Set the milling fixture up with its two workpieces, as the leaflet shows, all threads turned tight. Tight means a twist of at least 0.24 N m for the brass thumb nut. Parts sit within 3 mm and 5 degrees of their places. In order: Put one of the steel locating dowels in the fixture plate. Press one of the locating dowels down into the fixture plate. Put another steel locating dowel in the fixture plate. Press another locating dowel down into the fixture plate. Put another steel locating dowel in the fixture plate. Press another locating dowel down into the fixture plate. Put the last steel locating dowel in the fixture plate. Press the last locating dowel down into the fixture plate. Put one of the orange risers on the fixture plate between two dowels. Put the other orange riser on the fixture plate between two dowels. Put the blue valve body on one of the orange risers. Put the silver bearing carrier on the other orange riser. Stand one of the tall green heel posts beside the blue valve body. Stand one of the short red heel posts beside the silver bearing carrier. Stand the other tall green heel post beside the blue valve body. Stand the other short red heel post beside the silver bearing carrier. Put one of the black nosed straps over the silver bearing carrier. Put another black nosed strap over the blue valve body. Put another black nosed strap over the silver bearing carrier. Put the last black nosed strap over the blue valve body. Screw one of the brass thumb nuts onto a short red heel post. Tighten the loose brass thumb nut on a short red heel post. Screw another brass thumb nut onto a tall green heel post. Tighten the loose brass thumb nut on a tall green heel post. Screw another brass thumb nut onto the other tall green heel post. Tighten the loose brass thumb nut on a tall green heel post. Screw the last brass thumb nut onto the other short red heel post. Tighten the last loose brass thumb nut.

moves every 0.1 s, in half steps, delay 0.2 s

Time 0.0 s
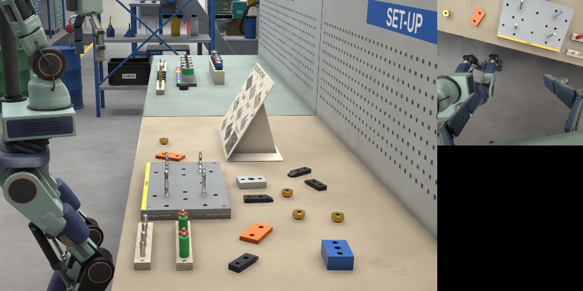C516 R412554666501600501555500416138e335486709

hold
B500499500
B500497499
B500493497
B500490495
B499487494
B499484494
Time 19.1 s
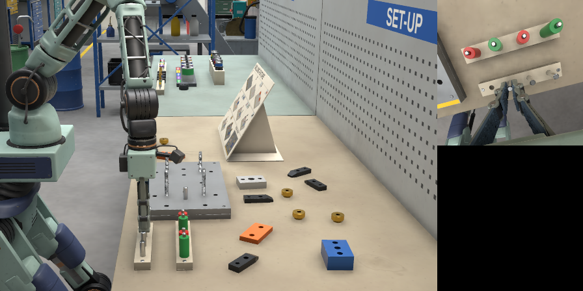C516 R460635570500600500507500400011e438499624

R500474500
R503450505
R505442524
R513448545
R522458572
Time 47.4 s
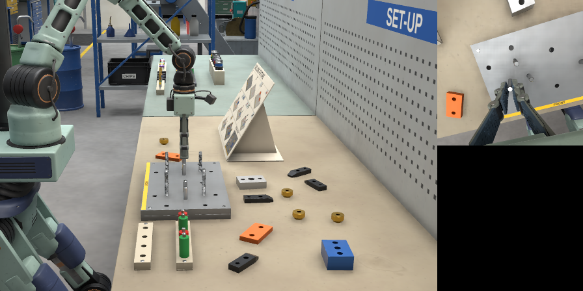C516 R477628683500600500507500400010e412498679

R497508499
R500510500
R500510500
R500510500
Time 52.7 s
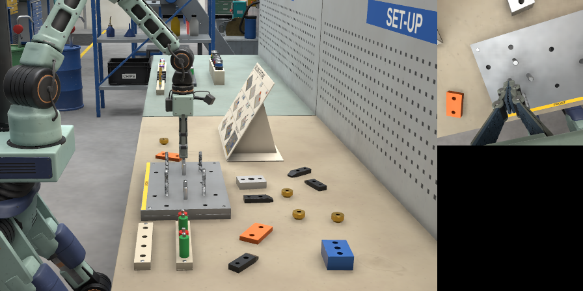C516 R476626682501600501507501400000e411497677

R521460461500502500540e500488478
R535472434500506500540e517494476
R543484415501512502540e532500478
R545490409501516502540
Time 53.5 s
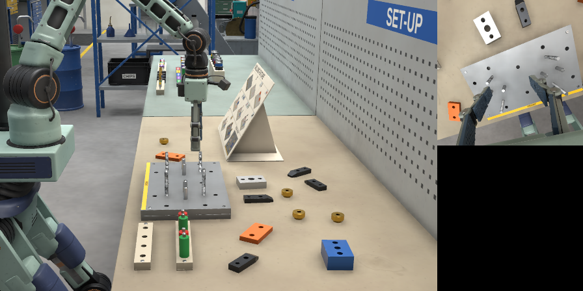C516 R488612658500600502496502400096e415493667

R545500409500516500500e552524484
R548500406498516501500
R548502410497516499500
R548504406499518498500
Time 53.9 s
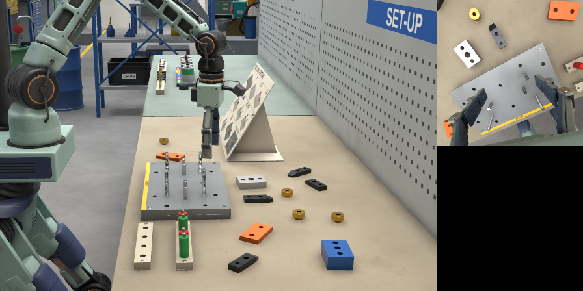C516 R498611638500600502484502401110e427497662

R545512409500516500500
R546524411500516500500
R544538416499516498500e561550466
R543548419499516498500
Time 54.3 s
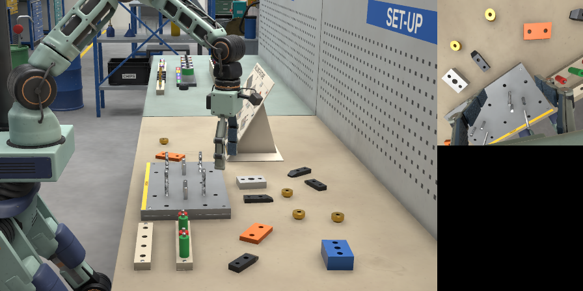C516 R509612617500600501471501404110e439504655

R541554424499516498500
R540556423499516498500
R538554426499514498500
R536554432499512498500
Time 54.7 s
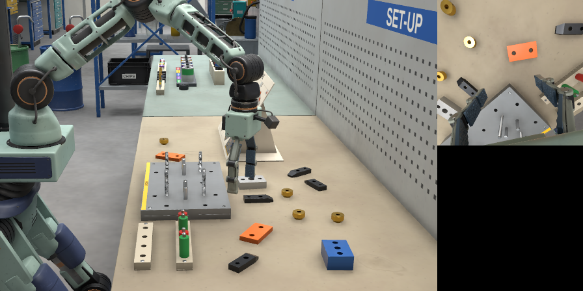C516 R518622599500600502460501408110e453516645

R527550449498508496500
R516544470
R508524489
hold
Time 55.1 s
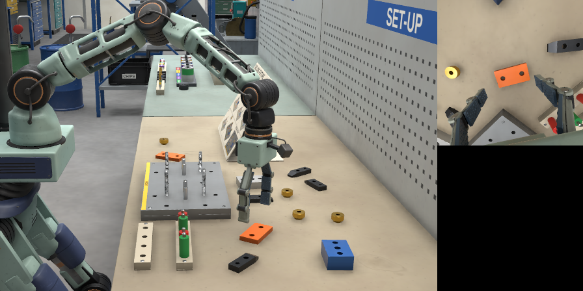C516 R525633586499600502452501412110e462529634

hold
hold
hold
hold
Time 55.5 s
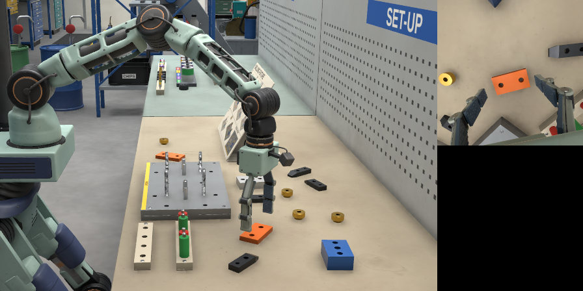C516 R526637583501600501452501412110e463531633

R499516498498500501500
R498532496e512524505
R497536499499500503500e511524504
R498528501e506516499
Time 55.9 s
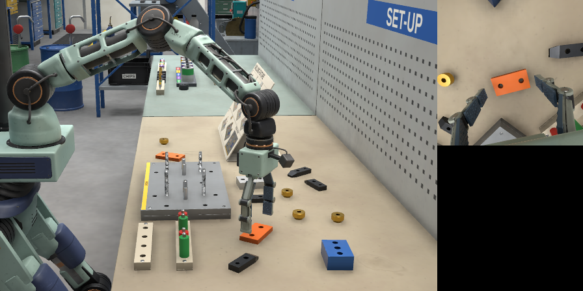C516 R526640583501600500452501412110e463532633

R500516500e504508498
Re500502500
hold
R500498500500500500466
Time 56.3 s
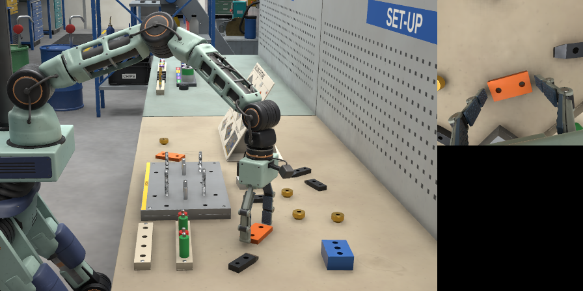C516 R526645583500600500452500412110e465536633

hold
hold
hold
hold
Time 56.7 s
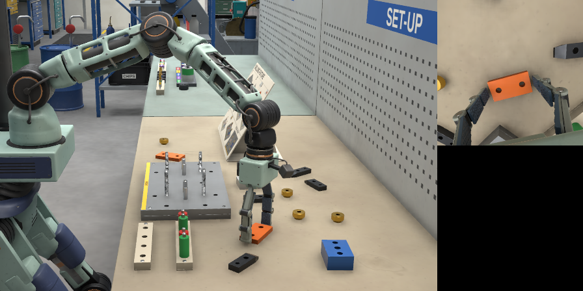C516 R526645583500600500452500412101e465536633

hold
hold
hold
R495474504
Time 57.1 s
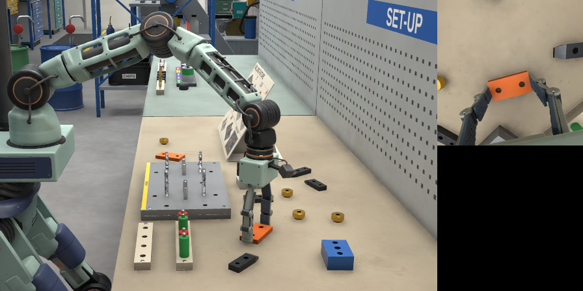C516 R526644583500600500452500412087e465536633

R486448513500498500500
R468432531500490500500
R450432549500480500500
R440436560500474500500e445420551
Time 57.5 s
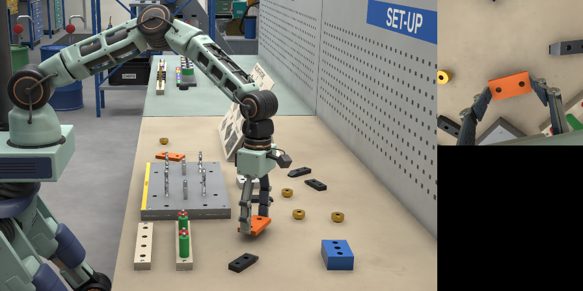C516 R524637585500600500453500412088e463531635

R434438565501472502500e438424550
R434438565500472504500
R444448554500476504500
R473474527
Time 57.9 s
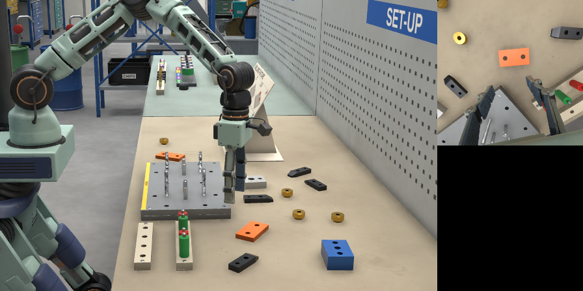C516 R511623598501600500471500404076e451513645

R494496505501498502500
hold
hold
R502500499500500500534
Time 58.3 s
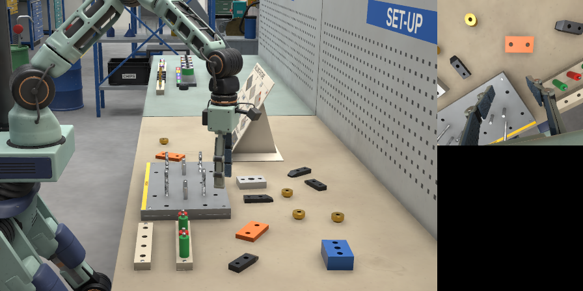C516 R505618603501600500478500402076e443505649

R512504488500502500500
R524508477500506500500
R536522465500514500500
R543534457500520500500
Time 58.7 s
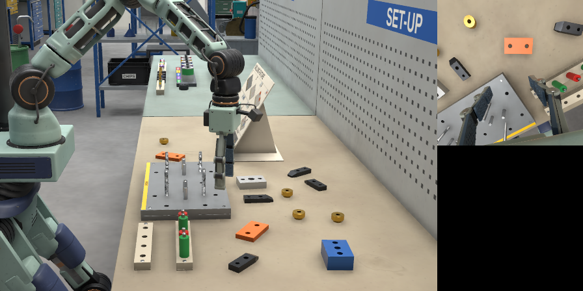C516 R507618602500600500477500403093e444506649

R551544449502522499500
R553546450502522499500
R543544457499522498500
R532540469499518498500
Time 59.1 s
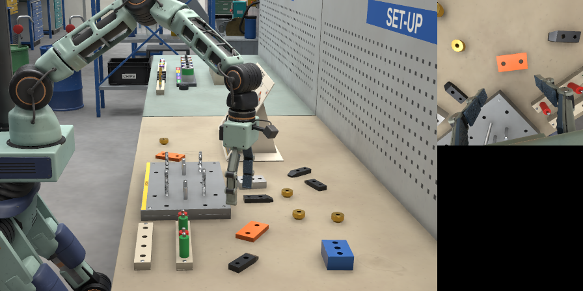C516 R517626592500600501463500407110e454516642

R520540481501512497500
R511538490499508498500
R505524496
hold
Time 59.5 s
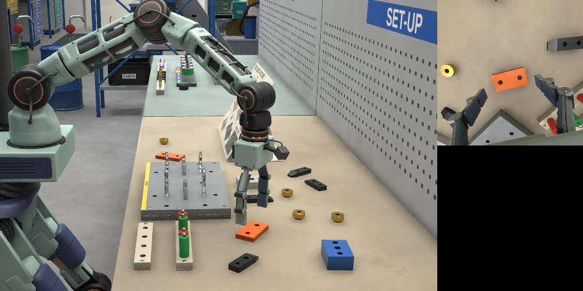C516 R523636586500600501452501412110e461527636

hold
hold
R499514503
R499530503e508518503
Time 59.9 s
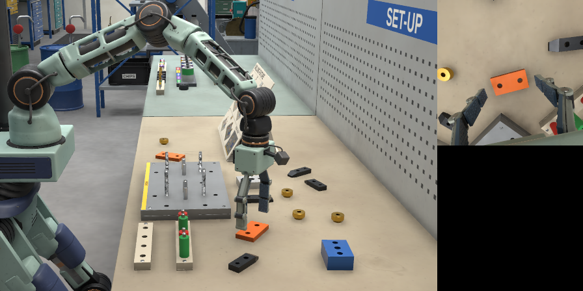C516 R523638586500600500451500413110e462529636

R499534503e510520502
R500526500e506514499
R500514500e504508500
hold
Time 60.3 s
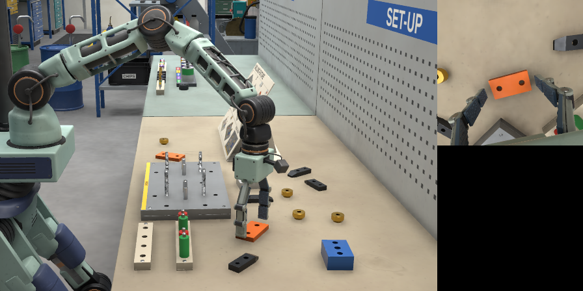C516 R523643586500600500452500413110e463532636

hold
R499500498502500499466
hold
R500500500
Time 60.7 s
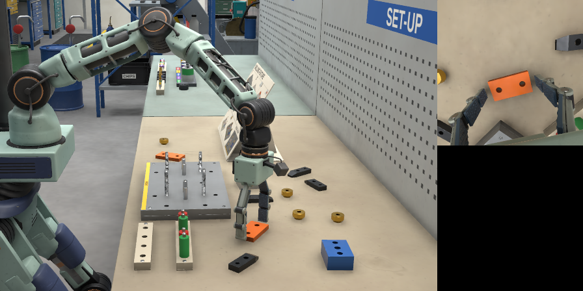C516 R523644586500600500452500413110e464533636

hold
hold
hold
hold
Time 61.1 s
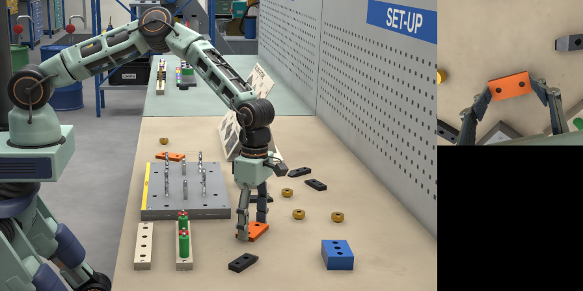C516 R523644586501600501451501413087e464533635

hold
R497474504498498501500
R491446509500496500500
R476426523500490500500
R458424538500480500500
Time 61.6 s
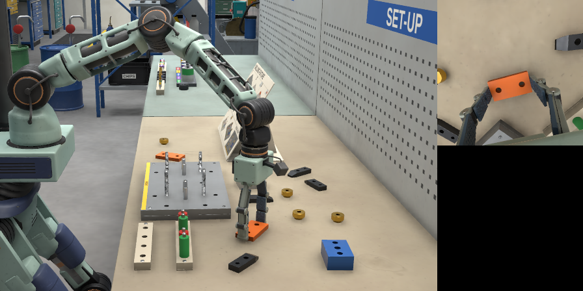C516 R523643586501600501452501412087e463531636

R446430553501474502500
R440434560501472502500e440430545
R437438562501472502500e432432544
R434440565499472503500e425432534
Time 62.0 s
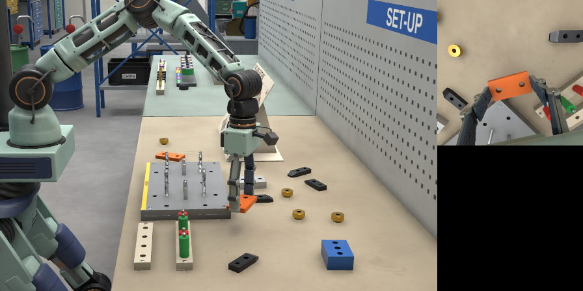C516 R515627594501600501464501407087e453516642

R433452564499472503500e424436526
R429464568501472502500e422442522
R426478572501472502500
R426492572501472502500
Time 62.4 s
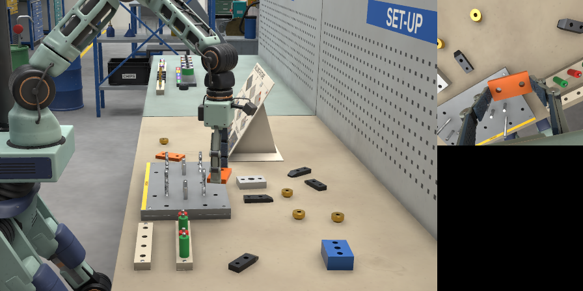C516 R501614608501600500484500401087e437501651

R430506567501478502500
R442518555501486502500
R462536536501492502500
R484550517
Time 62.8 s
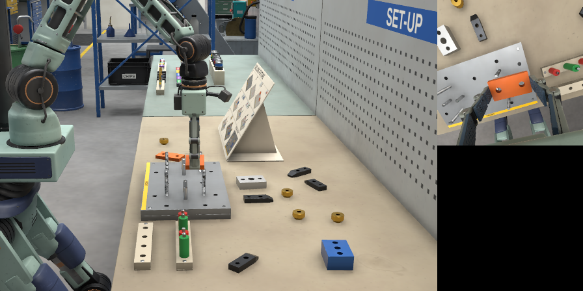C516 R485612623501600500504500400087e420491653

R495558504
R498550501
R499530498500500500500
hold
